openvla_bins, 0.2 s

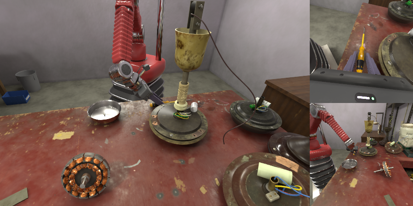R 33 -1 818, 64 47 61, 33 54 -77, 36. Camera 479, 4 -82 -57

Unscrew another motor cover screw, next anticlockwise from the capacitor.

128 124 125 128 128 128 71
